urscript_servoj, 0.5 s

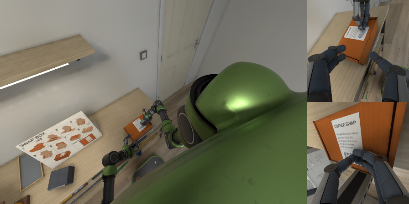R joints 26 3 73 65 -108 68, 430 -209 882, 2 53 -85, -1 -85 -53, 0, tips 0 -7 144, 12 -3 143, -12 -2 143. L joints -30 -21 108 43 -75 15, 352 -60 950, 54 -62 -57, -84 -33 -43, 54, tips 0 36 145, 12 -35 146, -12 -35 146. Torso joints 783. Base. Camera 87 -46 1778, 44 -36 -82, -64 -77 0
servoj([0.4495, 0.0573, 1.2697, 1.1425, -1.8814, 1.1806]) # right
rq_move(255) # right
set_thumb([0.000, -0.007, 0.144]) # right
set_index([0.012, -0.003, 0.143]) # right
set_middle([-0.012, -0.002, 0.143]) # right
servoj([-0.5163, -0.3651, 1.8903, 0.7520, -1.3055, 0.2677]) # left
rq_move(145) # left
set_thumb([0.000, 0.036, 0.145]) # left
set_index([0.012, -0.035, 0.146]) # left
set_middle([-0.012, -0.035, 0.146]) # left
set_torso([0.783])
set_base([0.000, 0.000, 0.0000])

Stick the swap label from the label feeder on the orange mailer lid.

servoj([0.3639, -0.0261, 1.3546, 1.1699, -1.8098, 1.2237]) # right
set_thumb([0.000, -0.006, 0.143]) # right
set_index([0.012, 0.002, 0.145]) # right
set_middle([-0.012, 0.002, 0.145]) # right
servoj([-0.5150, -0.3640, 1.8892, 0.7523, -1.3065, 0.2671]) # left
rq_move(144) # left
set_index([0.012, -0.036, 0.146]) # left
set_middle([-0.012, -0.036, 0.147]) # left
set_base([0.000, 0.000, 0.0003])
